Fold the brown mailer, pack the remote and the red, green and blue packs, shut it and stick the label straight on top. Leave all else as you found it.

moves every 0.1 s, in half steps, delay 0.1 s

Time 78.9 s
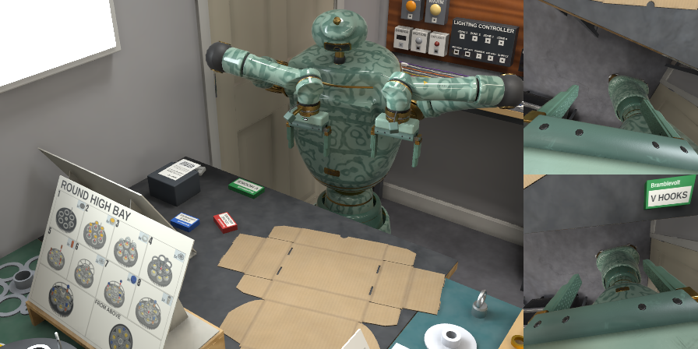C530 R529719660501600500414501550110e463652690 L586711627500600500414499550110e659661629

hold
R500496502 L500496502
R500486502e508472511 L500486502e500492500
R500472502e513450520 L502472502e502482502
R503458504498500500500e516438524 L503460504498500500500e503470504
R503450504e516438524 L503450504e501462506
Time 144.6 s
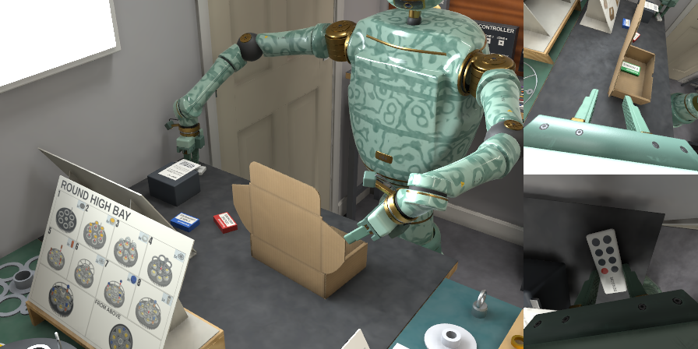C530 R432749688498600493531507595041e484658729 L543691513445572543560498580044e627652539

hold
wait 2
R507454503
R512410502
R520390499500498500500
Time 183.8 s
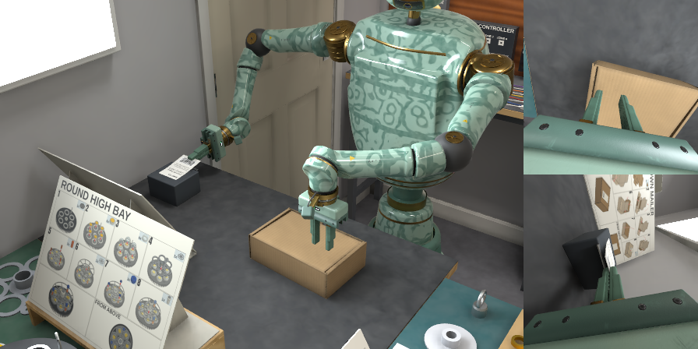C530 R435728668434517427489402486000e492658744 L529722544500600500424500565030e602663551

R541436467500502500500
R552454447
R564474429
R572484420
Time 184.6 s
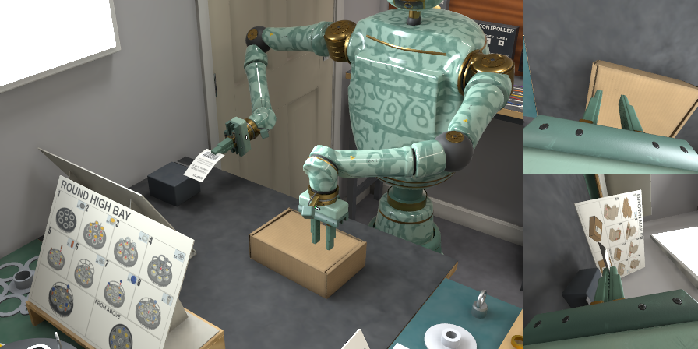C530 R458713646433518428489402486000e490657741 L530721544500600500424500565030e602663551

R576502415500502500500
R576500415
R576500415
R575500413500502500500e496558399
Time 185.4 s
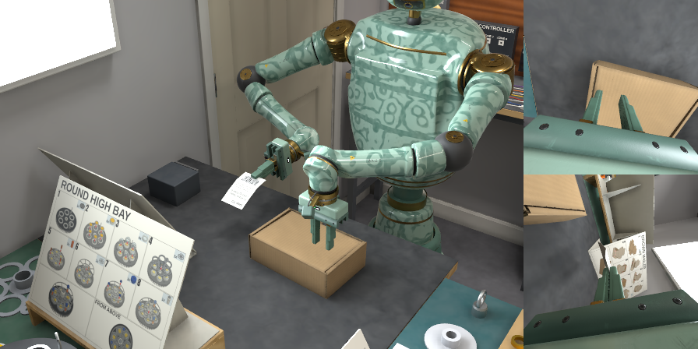C530 R489714610432518429489402487000e485678702 L530721544500600500424500565030e602663551

R578500415e545550402
R578500415e552546405
R576500415e558540408
R576502417500502500500e563532411
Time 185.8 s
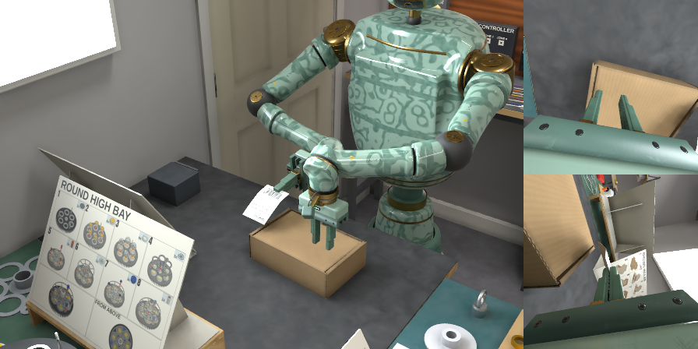C530 R505714592430517430489402486000e494689682 L530721544500600500424500565030e602663551

R574504419e567524414
R571508426e567518425
R558520444e558516444
R547532464e549516464 L495500505
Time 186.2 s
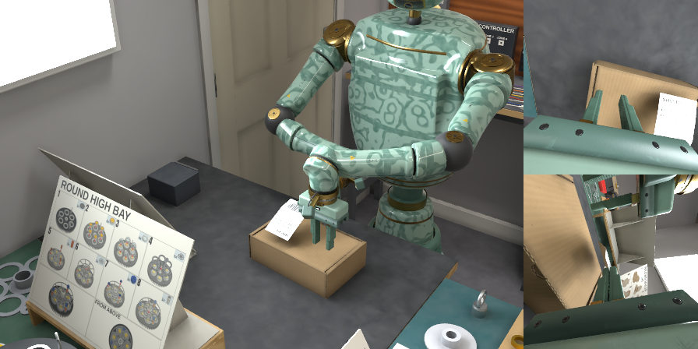C530 R520715575429517431489402487000e508695664 L530721544500600500424500565030e602663551

R533550489e536518484 L470502525
R521556505e526520498 L448502545
R510542511e515514504 L456502539
R505518507e505506503 L480502517
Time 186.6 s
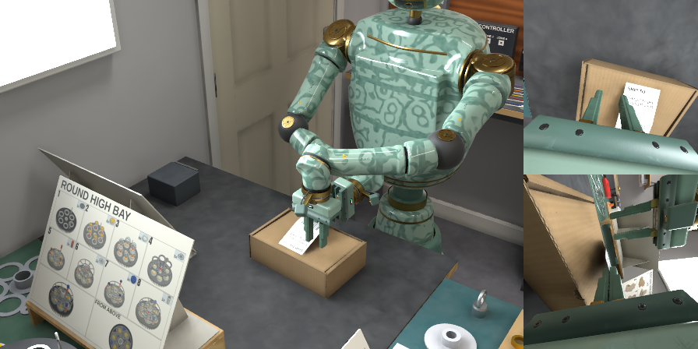C530 R528724571429517431489402486000e516699659 L524722549500600500424500565030e596663555

R504504501500500500500 L498502502
hold
hold
hold
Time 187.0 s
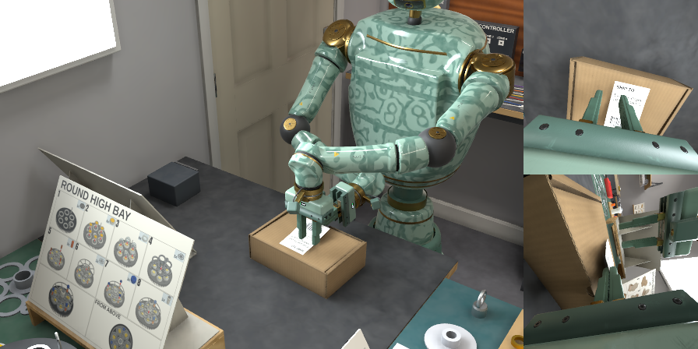C530 R529727571430517431489401487000e517700659 L522722551500600500424500565030e594663557

hold
hold
hold
L502498502
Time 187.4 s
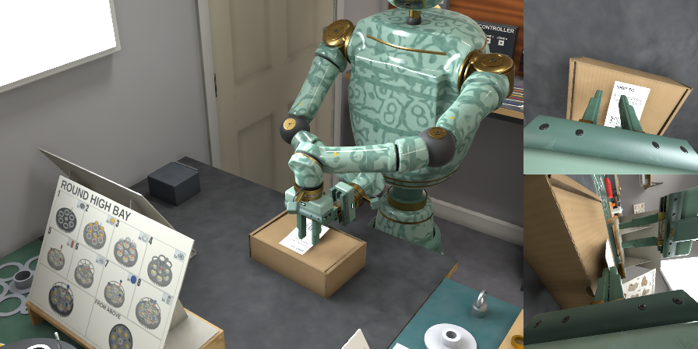C530 R528727572430517431489402487000e517700659 L522722551500600500424500565030e594663556

hold
hold
hold
R504500501 L472520529500500500494
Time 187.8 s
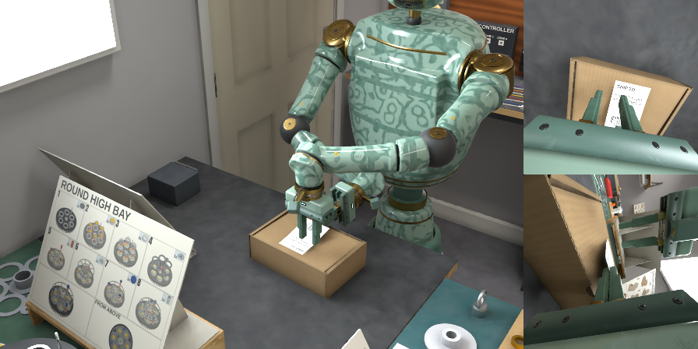C530 R528727572430517431489402487000e517700659 L522722551500600500424500565030e594663556

R506498501 L450540553
R504498501 L459546545500502500500
L485538519
R504500499 L500526502
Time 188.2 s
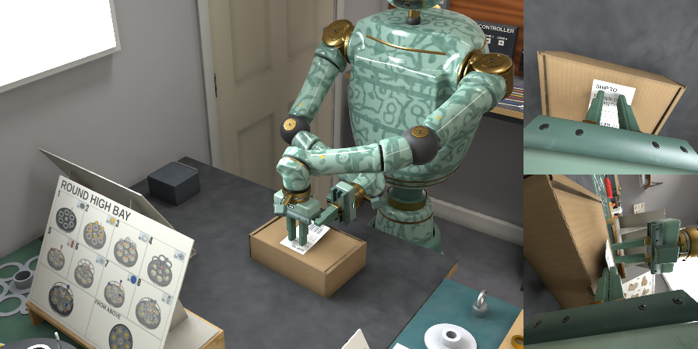C530 R529727572429517431489402487000e518700659 L515730558501600500425500566024e587666564

L502516500
hold
R502498500500500500512
hold
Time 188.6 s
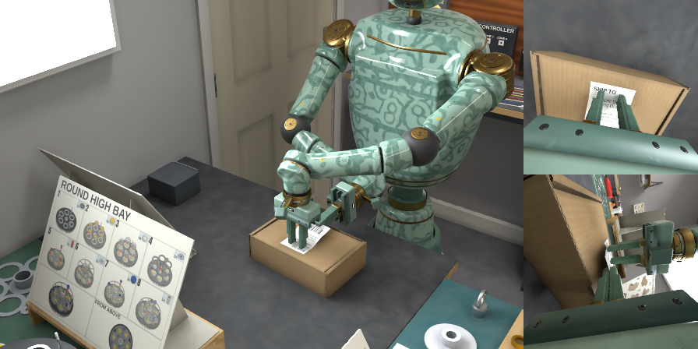C530 R529727572429517431489402487000e518700659 L515731558500600500425500566024e586667565

hold
R502500500
hold
hold
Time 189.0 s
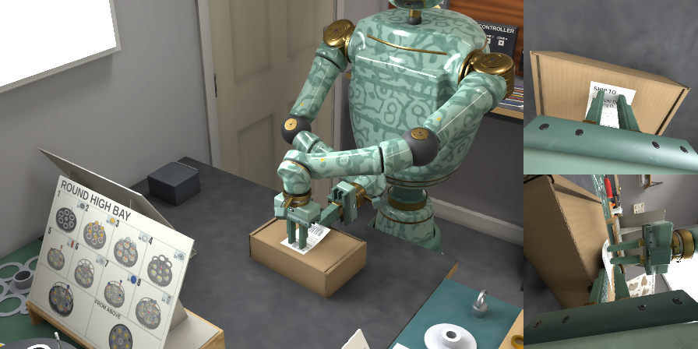C530 R530727572429517431489402487012e518700659 L515731558499600500425500566024e587668565

R503498504
R520494523
R530488546 L504508501
R500484567e475516546 L517494516
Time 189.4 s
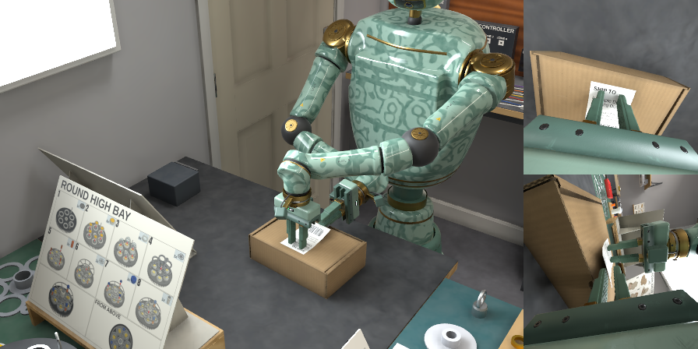C530 R532726575429517431489402487012e518701660 L515731558499600500425500566024e587668565

R460480577500500500540e445498563 L530480534
R436480579500500500540e430486572 L532488537
R431480576498502500540e433478573 L527508530
R428484570498502500515e438472571 L517522518
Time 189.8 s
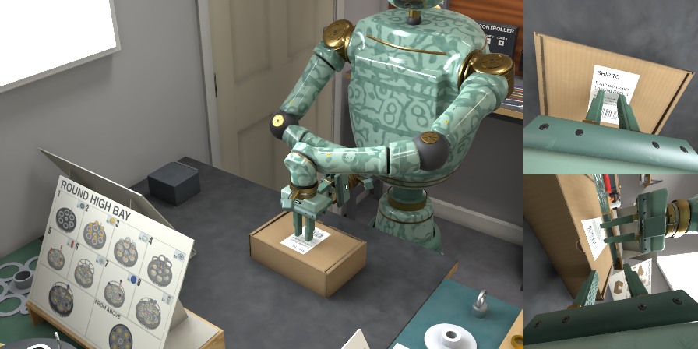C530 R524722590430518431488402486052e509702673 L520730564500600500425500566024e591668560

R427484564e440464568 L505518505
R429486562 L500510502
R428490560 L503508506
R428488558 L517494520
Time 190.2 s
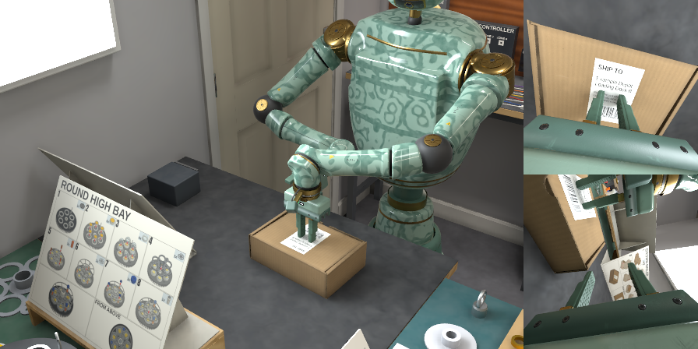C530 R510719604430517431488402487060e497695687 L521731565499600500424500566024e593669559

R434488557e459450563 L530482536
R460490539 L532486537500500500500
L527506530
L517520516
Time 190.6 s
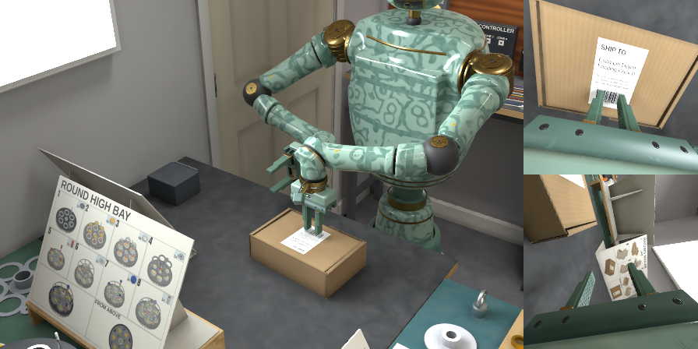C530 R499718613430517431488401487060e489686700 L526730571500600500425500566024e596669556

R500500498 L505518503
L500510502
hold
L500512500
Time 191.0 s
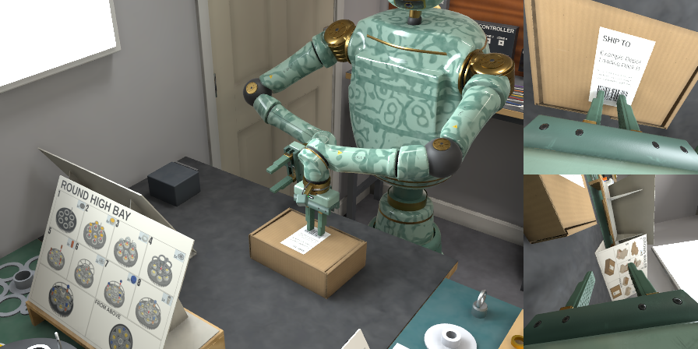C530 R499718613429517431488401487060e489686700 L527732572499600500425500566024e598670556

hold
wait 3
R498502498
R497502496
hold
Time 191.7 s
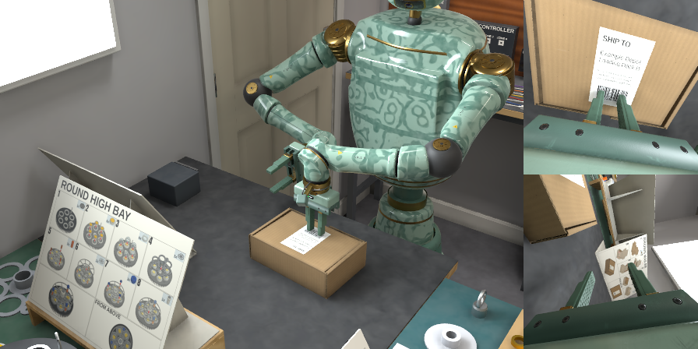C530 R499718613429517431488401487060e489686700 L527732572499600500425500566024e598670556

R498500498
hold
L502506500
L511474490
L523438478500500498536
L542420459500500500500
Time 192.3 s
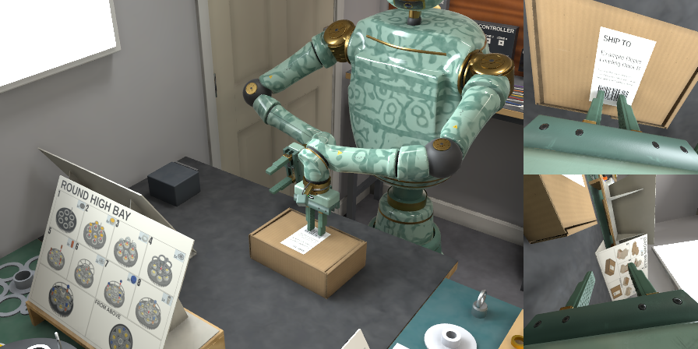C530 R498718613429517431488402487060e489686700 L528731572500600500425500566024e599669555

L558428446
L569440434
L574446428
L577448425
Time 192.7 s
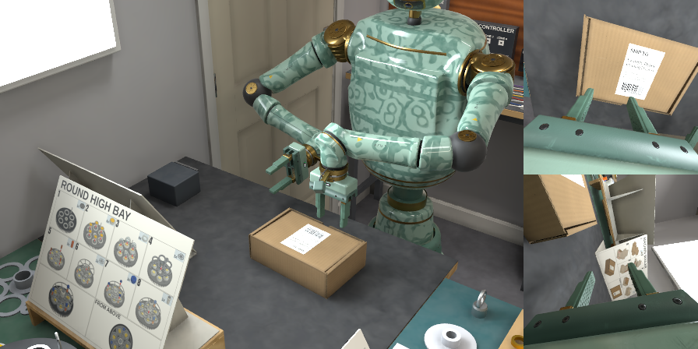C530 R499718613429517431488401487060e489686700 L538716561499600500425500566060e610661546

L574450430
L550466456
hold
hold
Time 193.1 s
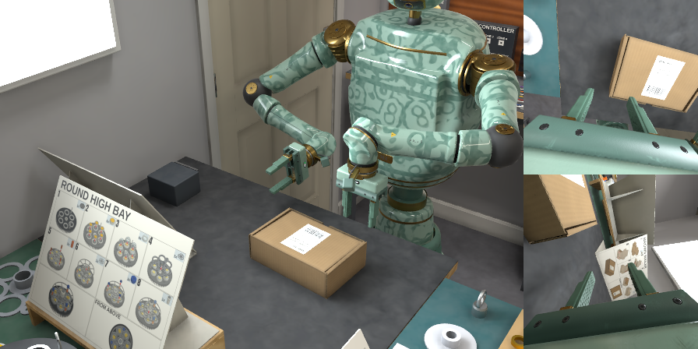C530 R499718612429517431488401487060e489686700 L552707548499600500425499566060e625655540

hold
hold
hold
hold
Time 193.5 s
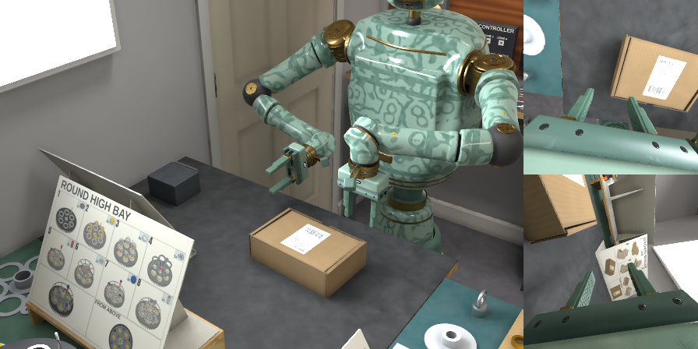C530 R498718613429517431488402487060e489686700 L552707548500600500425500566060e625655540

hold
hold
hold
hold
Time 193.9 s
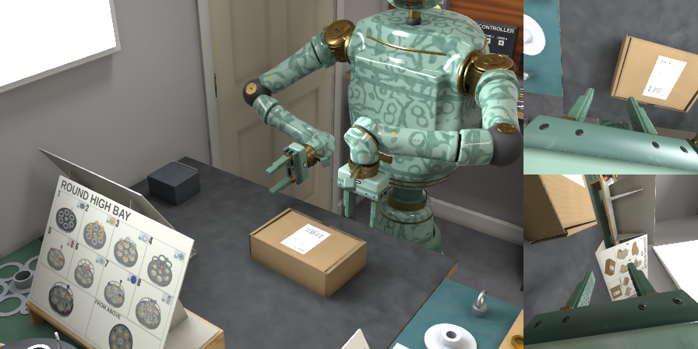C530 R499718613429517431488402487060e489686700 L552707548500600500425500566060e625655540

hold
hold
hold
hold
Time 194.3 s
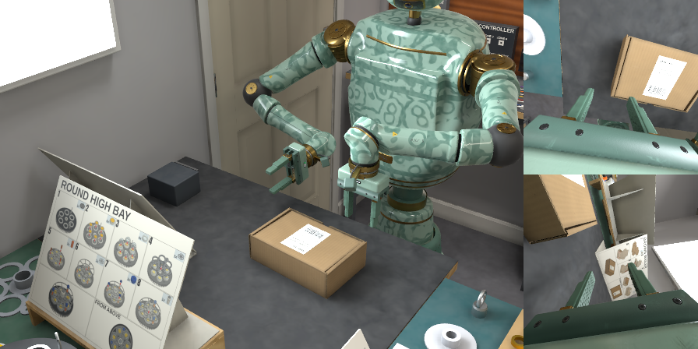C530 R499718613429517431488402487060e489686700 L552707548500600500425500566060e625655540

done
